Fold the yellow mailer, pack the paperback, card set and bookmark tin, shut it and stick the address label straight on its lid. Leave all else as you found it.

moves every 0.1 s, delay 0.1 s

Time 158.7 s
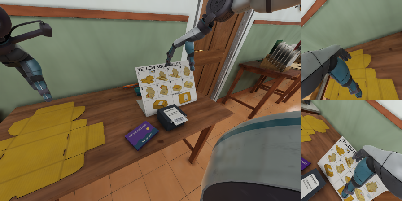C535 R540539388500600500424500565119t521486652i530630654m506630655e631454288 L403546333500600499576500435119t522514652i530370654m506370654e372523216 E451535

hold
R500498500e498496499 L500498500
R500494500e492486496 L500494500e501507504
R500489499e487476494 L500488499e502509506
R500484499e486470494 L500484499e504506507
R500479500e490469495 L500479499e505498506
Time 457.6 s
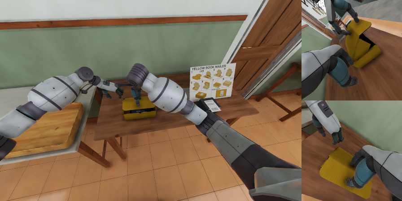C546 R480623366503598483487517598054t521521653i530595655m506595655e580615316 L437639394500599513401501489050t521477653i529407655m506407654e374586288 E491547

L553514537484506499500e576492565
L552515531485505499500e577489556
L548514526487505499500e579486549
L545515515490504500500e566492534
L542516505494502501500e546499519
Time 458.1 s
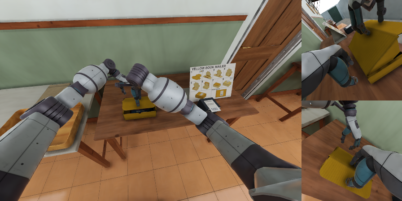C546 R479623366503598483487517598054t521521653i530595655m505595655e580616316 L462645409504599486400504500050t521477653i529407655m506407654e412581315 E491547

L536517496e522508505
L529513491
L518508489501500500500
L509505490
Rm501499499 L502502494
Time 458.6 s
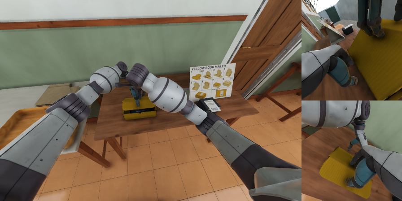C546 R480623366503598483487517598054t521521653i530595655m505596655e580616316 L477651407502598483400502501050t521477653i529407655m506407654e416585315 E491547

hold
Li501500500
L500500499i501500500
hold
hold
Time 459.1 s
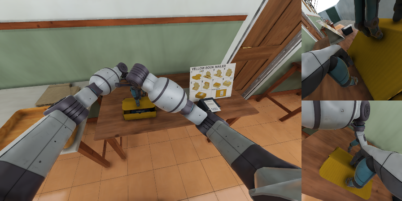C546 R480623366503598483487517598053t521521653i530595655m506595654e580616316 L477651405503598483400503501050t521478653i530407655m506407654e415586315 E491547

Rm500500501
R500501499502500501500t500499501i500501500m500501501
R501504495508500501500 L500500499500501500500
R503507491514501502500m499501500 L500500498
R503509489519501502500 L500500497500502500500i501500500
R502510491523500503500t500501499i500499500m499500500 L500500497
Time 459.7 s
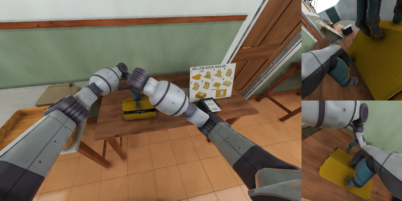C546 R480624365501600496487504599055t521520654i530596655m506596655e586619312 L477651405503598483400503501050t521478653i530407655m506407654e415586314 E491547

R501511494526500503500t500501499m500499500e527510480
R501513495527500503500t500502500i500498500m500498500e527510478
R501513496527500503500t500504500i500498500m500499500e525511477
R500513497527499504500t500510499i500495499m500498499e523512475
R500513499527499504500t501518497i500490498m501495499e520512476
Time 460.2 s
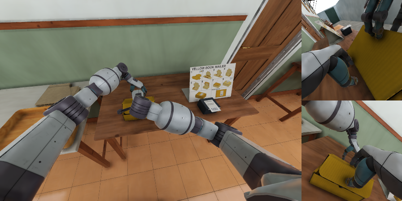C546 R480629364496592539488461591052t522521653i530594655m505595654e597624301 L477651405503598483400503502050t521478653i530407655m506407654e415586314 E491547

R500512500526499503500t501517497i500490498m501494499e516511477
R501511501524500503500t502518497i500490498m500494499e512509481
R500510501521500502500t501507499i499495500m500498500
R500509502517500502500t500502500i499497500m500498500
R500507502512499501500t499497501i500500501m500500501
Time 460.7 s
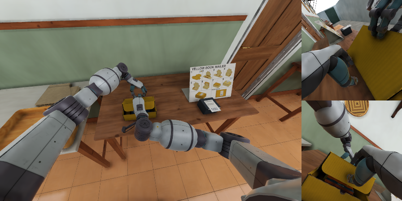C546 R480632365491569571491428569033t522534652i530587654m506589653e603628293 L477651405502598483400503502050t521478653i530407655m506407654e415586315 E491547

Rt500496501
R500503502502500500500m500501500
Rt500496501m500501500
Ri500501500
Rt500497501
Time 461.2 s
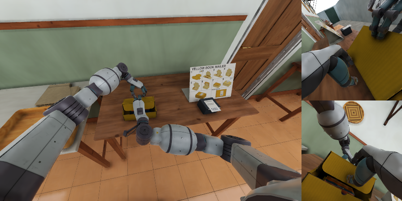C546 R480633365490564577491423563038t521530652i530588654m506589654e603629292 L477651405502598483400503502050t521478653i530407655m506407654e415586314 E491547

R501504500501500500500t500501500i500498499
R501507497503501501500t501502500
R502511494504501501500t501504500i500496500m500498500
R501513494504501500500
R501512495501500500500e502501496
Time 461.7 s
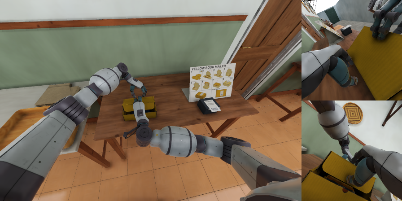C546 R480636364490561579492421560039t521530653i530589655m506590654e604631289 L477651405503598483400503502050t521478653i530407655m506407654e415586314 E491547

R501511495498500500500
R502510496494500499500t500504499
R501510496492500499500
R500510496
R499514494500500500500
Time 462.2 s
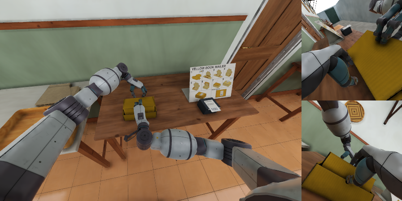C546 R481641361491566575491425565038t521530653i530588655m506589654e604631288 L477651405503598483400503502050t521478653i530407655m506407654e415586315 E491547

R500516493495501499500t500501500i500498500m500499500e498503497
R500513494483501498500t501497501i500500499m500501500e497500504
R500511495474500497500i500501500e495497510 Li499500500
R500512495471500497500t501490502i500499500m500499500e493497511 Li499500500
R499512495472500497500t501486503i500499500m500498500e490496512
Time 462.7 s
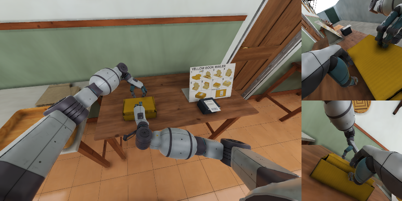C546 R481646358493581558490442581025t521545649i530590655m506591655e602631290 L477651405502598483400503502050t521478653i530407655m506407654e415586315 E491547

R499512496474500497500t501480505i500501500m500499500e489496512
R499511497479500497500t501470506i500504500m500504500 Li501500500
R499511499484500498500t501464506i500505500m500506500
R499509500490500498500t500483502i500503500m500503500
Rt500499500i500502500
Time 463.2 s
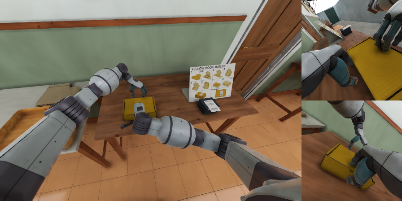C546 R481648356496596528489471595055t522519654i530594655m506596654e598629295 L477651405502598483400503502050t521478653i530407655m506407654e415587315 E491547

Rt500506499
Rt500506499m501499500
hold
R500505501i500499500 L499496502t500497500i500502500m500502500
R500489499496500499500t500504500i500495500m500495500 L499483503t500495500i500506500m500506500
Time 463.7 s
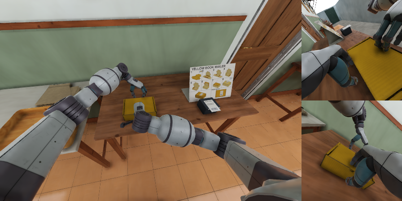C546 R481648356497596527489472595052t522524653i530595654m506597654e598629295 L477651405502598483400503502050t521477653i530407655m506407654e415586315 E491547

R506473498t500508500i500491500m500491500e501491511 L499469505t500495500i500505500m500505500
R523463497499499500500t500510500i500489500m500489500e519484508 L500460504t500495500i500505500m500505500
R544468496501499500500i500491500m500489500e542479497 L503464499501499498500t500496500i500505500m500505500
R560483497501499500500t500503500i500498500m500499500e560477483 L508479491506494493500t500496500
R567493499502499500500t499497500m500501500e570472474 L511492485511490489500t500496500i500503500
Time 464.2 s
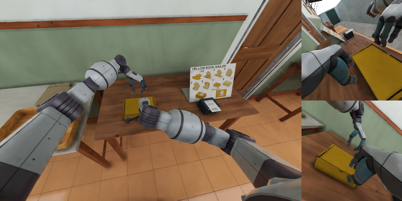C546 R496635354497596527487473595029t522534653i530583654m506584654e611622295 L478635405506599486400506500034t521470653i530415655m506415654e408583313 E491547

R569500499502499500500t499500500i500499500m500499500e574466467 L510505480512488487500t500496499i500503499
R569499500503499500500t500504499i500496500m500498500e573459464 L509507482511490487500t500501500i500501500
R570498500t502519495i499488497m500494498e571451461 L506505489507494492500t500499500
R571499500502499501500t500500501i500500501m500499500e566443459 Lt500494499i500503499m500502499
R571499501502499501500t500498500i500501500e562435458 L502501500500499499500t500501500i500499500m499500500
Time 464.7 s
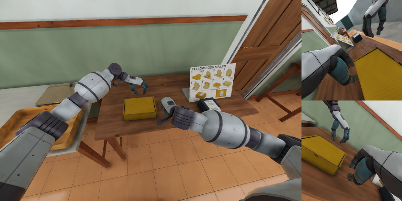C546 R531634355496595531486469594015t523543651i529576653m506582653e648600276 L483636399522598503403522489029t521467653i530418654m506417654e394595300 E491547

R570501500502499500500t500504499i500496499m500497500e556429458 Lt500501500i500499500
R569499500503499500500t500497501i500502500m500499501e548422460 Li500498501
R569497500503499501500
R570499499502499501500t499493502
R570498500502499500500 Lm501500500
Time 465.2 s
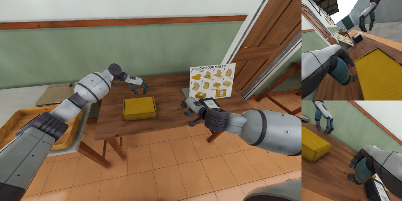C546 R566633355494594535484465592025t522536653i530581654m506581655e671559256 L483637399522597503403523488031t521468653i530417655m505417654e394595300 E491547

R569499500502499500500
R569499501503499500500
R567499500
R565499500502500501500
R560499500502500501500
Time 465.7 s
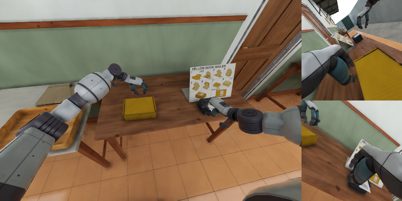C546 R600633355493592539483461590026t521535653i530581654m506581655e674523246 L483637399522597503403523488031t521468653i530417655m506416654e394595299 E491547

R555500500502500500500
R548500500502499500500
R542499500
R536499499501500500500
R528499500
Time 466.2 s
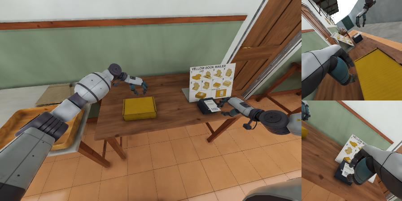C546 R624632355492591541482458589026t521535653i530581654m506581655e674514238 L483637399522597503403522488031t521468653i530417655m506416654e394595299 E491547

R515500500
hold
R500501500
hold
hold
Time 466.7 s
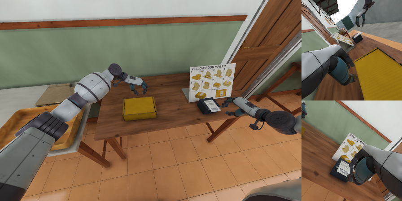C546 R628633355492591542482458589026t521535653i530581654m506581655e674514237 L483637399522597503403522488031t521468653i530417655m506416654e394595299 E491547

hold
hold
hold
R499500501
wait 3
R500511499510500502500
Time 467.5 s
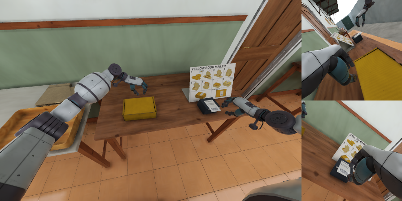C546 R628633355492591542482458589026t521535653i530581654m506581655e674514237 L483637399522597503403522488031t521468653i530417655m506416654e394595299 E491547

R499522498520500504500
R497531497526499506500
R496531499528499506500
R495530502527499506500
R494526506525499505500
